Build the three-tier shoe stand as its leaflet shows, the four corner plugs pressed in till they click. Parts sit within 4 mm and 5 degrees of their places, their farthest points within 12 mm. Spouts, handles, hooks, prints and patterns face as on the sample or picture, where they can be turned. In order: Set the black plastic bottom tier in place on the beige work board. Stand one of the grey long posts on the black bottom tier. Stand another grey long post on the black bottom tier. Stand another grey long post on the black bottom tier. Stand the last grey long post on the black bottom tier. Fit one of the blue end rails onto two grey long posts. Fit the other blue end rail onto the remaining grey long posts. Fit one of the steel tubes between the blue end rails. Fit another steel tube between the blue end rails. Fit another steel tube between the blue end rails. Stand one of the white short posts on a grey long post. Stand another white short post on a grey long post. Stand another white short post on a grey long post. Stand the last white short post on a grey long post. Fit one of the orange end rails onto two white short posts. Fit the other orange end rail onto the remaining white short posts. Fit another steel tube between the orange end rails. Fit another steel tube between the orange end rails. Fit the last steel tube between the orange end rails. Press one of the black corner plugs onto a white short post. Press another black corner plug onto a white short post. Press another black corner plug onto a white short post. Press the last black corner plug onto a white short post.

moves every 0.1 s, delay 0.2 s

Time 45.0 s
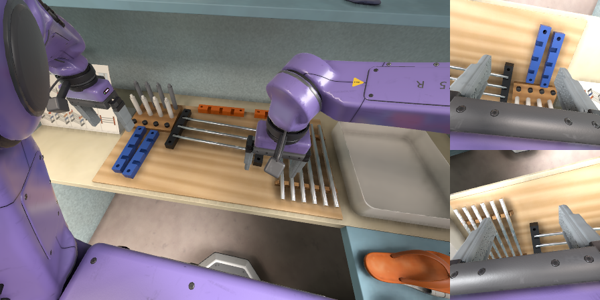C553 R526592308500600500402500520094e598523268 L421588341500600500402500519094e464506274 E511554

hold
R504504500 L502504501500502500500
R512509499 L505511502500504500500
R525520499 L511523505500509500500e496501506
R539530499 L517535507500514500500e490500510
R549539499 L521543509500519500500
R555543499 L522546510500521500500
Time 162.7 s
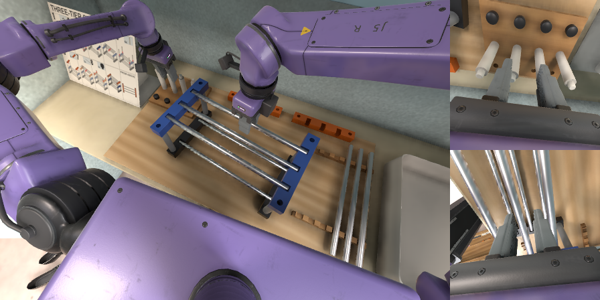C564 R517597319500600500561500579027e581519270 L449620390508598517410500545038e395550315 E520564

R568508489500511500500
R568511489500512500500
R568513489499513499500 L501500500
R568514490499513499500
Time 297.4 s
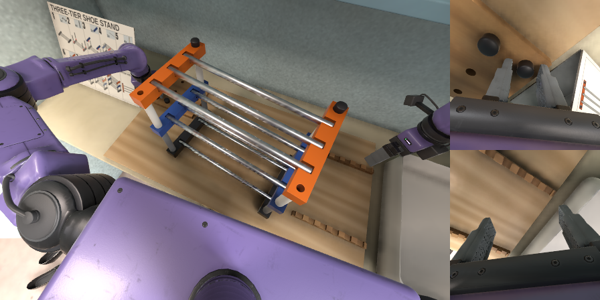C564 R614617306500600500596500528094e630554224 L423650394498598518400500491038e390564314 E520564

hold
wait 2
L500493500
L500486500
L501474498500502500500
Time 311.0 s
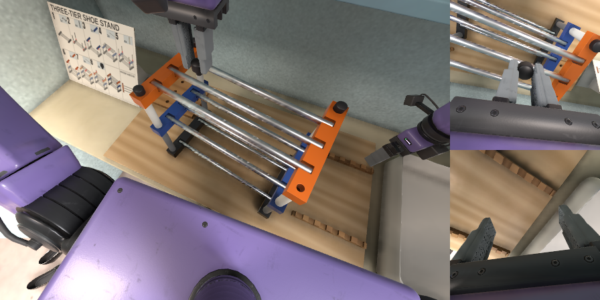C564 R614617306501600500596499528094e630554224 L489553320500600501408499539023e410519305 E520564

L551497445499511499500e545480495
L550501445499511499500e547482494
L549506445499510499500e549484492
L548511445499509499500e549487491
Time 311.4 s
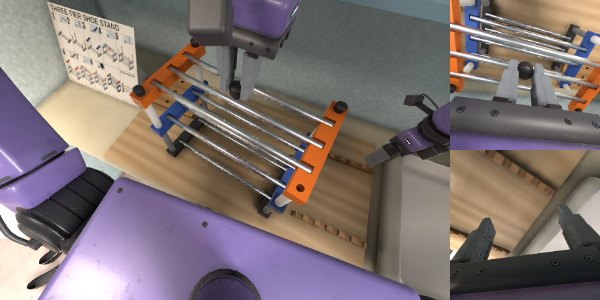C564 R614617306501600500596499528094e630554224 L508551301499600501414499551023e427509303 E520564

L546519447499508499500e549491491
L542527450499507499500e547495492
L534536459499506499500e541499496
L525541469499505499500e533503500
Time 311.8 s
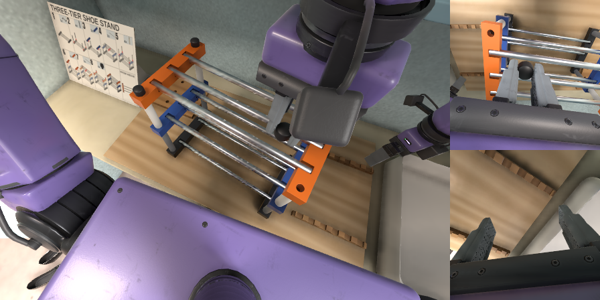C564 R614617306501600500596500528094e630554224 L521553285499600501419499559023e440506300 E520564

L515538481e522504503
L508531491e513504505
L503519497e506503504
Le503502502
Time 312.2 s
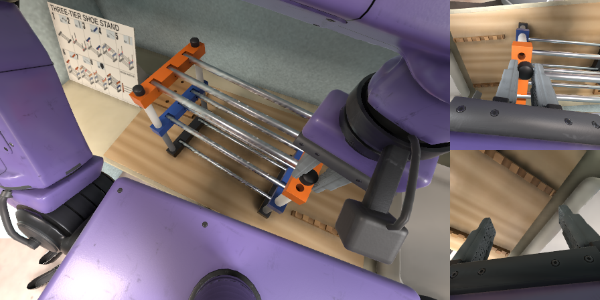C564 R614617306500600500596500528094e630554224 L531565274499600500423499564023e451506299 E520564

hold
hold
hold
hold
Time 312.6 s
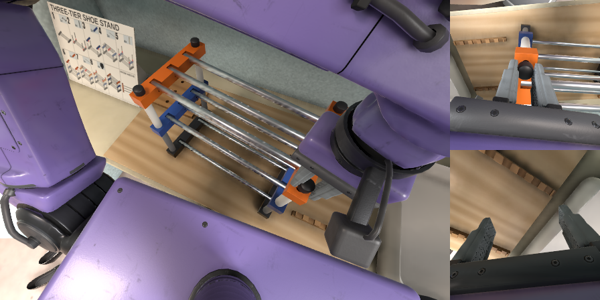C564 R614617306500600500596500528094e630554224 L532570273500600500423500564023e453507300 E520564

L500502501
L500504501500500501500
L500505501
L500506501
L500506500
L499507500
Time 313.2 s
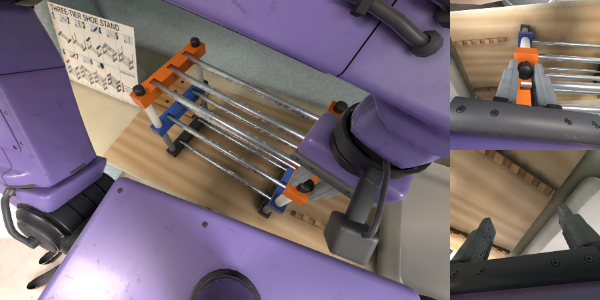C564 R614617306500600500596500528094e630554224 L532571273499600500423500564023e453507300 E520564

L499506500
L500506501
L500506501
L500506501
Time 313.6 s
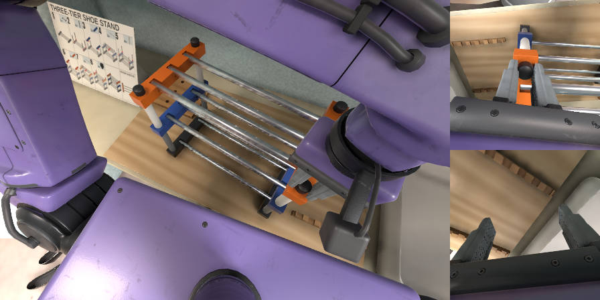C564 R614617306500600500596500528094e630554224 L532574273499600500423499564023e454507301 E520564

L500508501
L500510501
L500512502500501501500
hold
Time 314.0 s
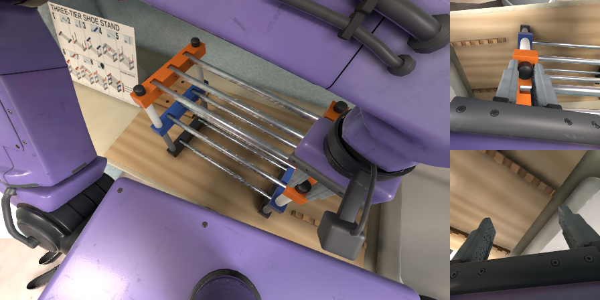C564 R614617306501600500596499528094e630554224 L532574273500600500423500564023e454507301 E520564

L500509501
L500506501
L500503501
L500501501e501501502
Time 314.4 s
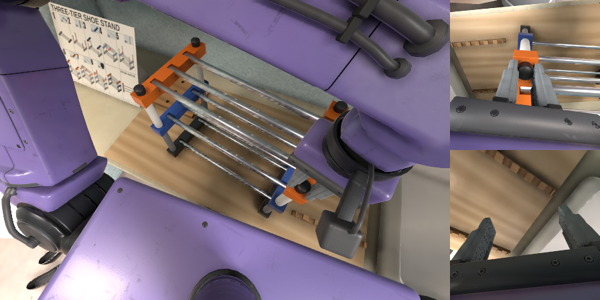C564 R615617306501600500596499528094e630554225 L532574274500600500423500564023e454508302 E520564

L500501501501500500500e501501502
hold
hold
hold
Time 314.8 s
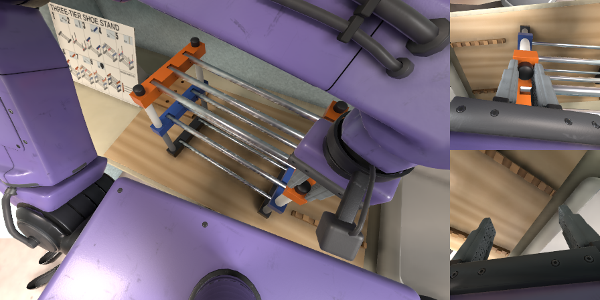C564 R614617306500600500596500528094e630554224 L532574273499600500423500564023e454508301 E520564

L500500500500500500500
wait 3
L500500500500500500515
hold
hold
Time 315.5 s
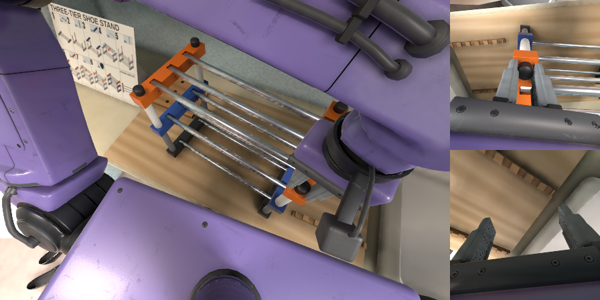C564 R614617306500600500596500528094e630554224 L532574273499600500423500564023e454508301 E520564

hold
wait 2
L500493500
L499485501
L497478502500501500500
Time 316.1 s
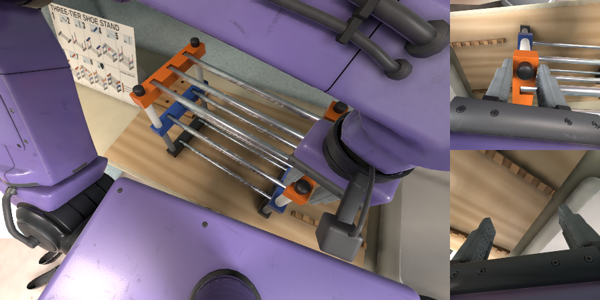C564 R614617306500600500596500528094e630554224 L532574273499600500423500564038e454508301 E520564

L491477504500503501500
L479478508498506502500
L465481512497509503540e470505513
L450482514494513506540e460510517
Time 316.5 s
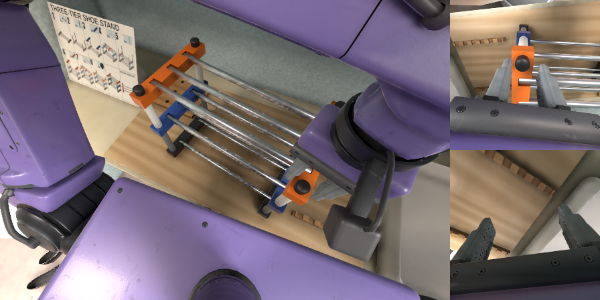C564 R614617306500600500596500528094e630554224 L530568274499600500425500566038e452507300 E520564

L440482515493517507540e454512517
L434480513495519507516e449513512
L432479511497520505500e444514506
L433478507501519500500e439516500
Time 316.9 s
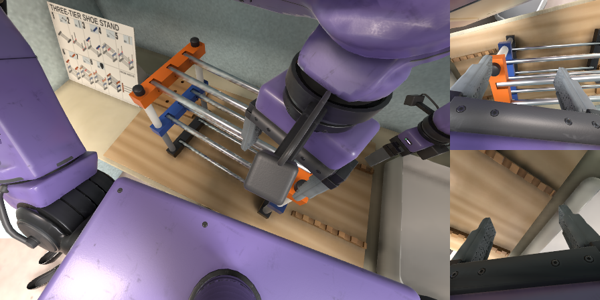C564 R614617306500600500596500528094e630554224 L514561278493600494435500576094e440509304 E520564

L435477504503518496500e435519494
L438476498504516493500e436521488
L443477494504515493500e443522485
L455481489503512495500e460518489
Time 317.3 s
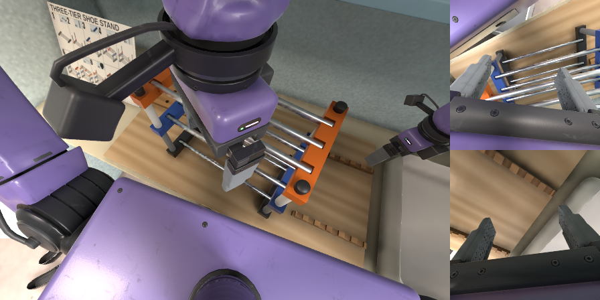C564 R614617306500600500596500528094e630554224 L493554281493600496453500588094e420514306 E520564

L469485488502508498500e477513495
L484491490501504500500e491506499
hold
hold
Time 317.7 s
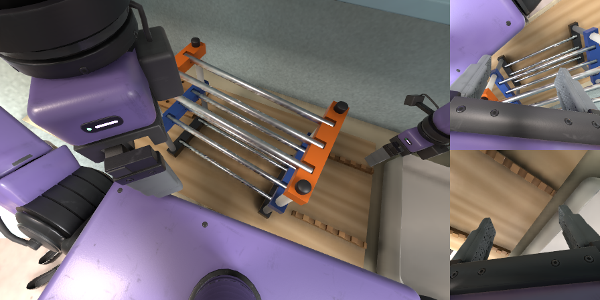C564 R615617306500600500596500528094e630554224 L478547277500600500465500594094e404521302 E520564

hold
hold
hold
hold
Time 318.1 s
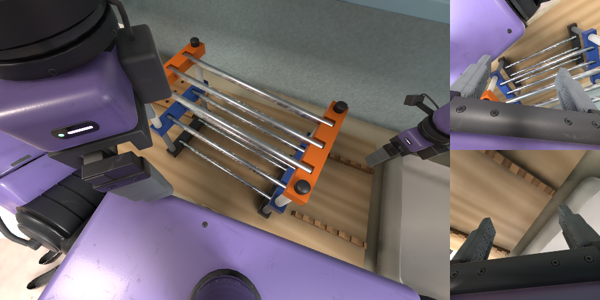C564 R614617306500600500596500528094e630554224 L477547277499600500466499594094e404521302 E520564

L500500500
hold
hold
hold
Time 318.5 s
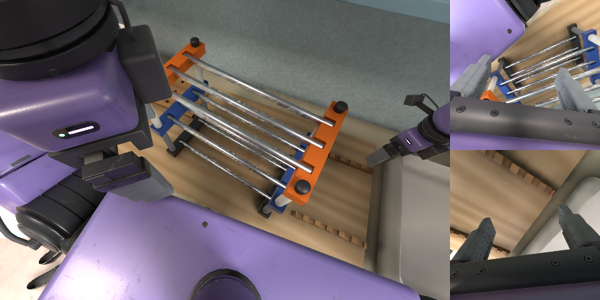C564 R614617306500600500596500528094e630554224 L477547277499600500466499594094e404521302 E520564

hold
hold
hold
hold
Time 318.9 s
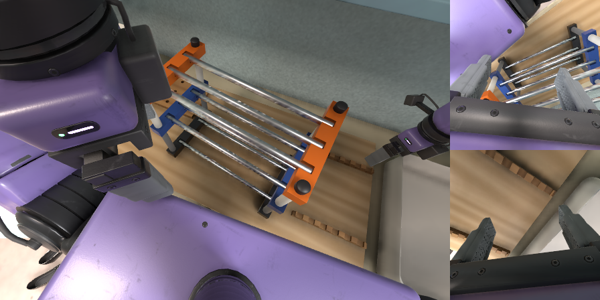C564 R614617306500600500596500528094e630554224 L477547277499600500465499594094e404521302 E520564

done
